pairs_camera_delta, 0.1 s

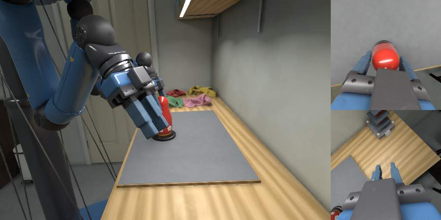R -20 35 383, 54 84 -4, -52 30 -80, 28. L -18 -26 932, 36 91 18, -36 32 -88, 80. Base. Camera 449, -6 -95 -32

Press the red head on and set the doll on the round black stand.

R: position x=+0 y=+0 z=+0 | L: position x=+0 y=-6 z=-2 | base forward=+0 left=+0 turn_left=+0.0
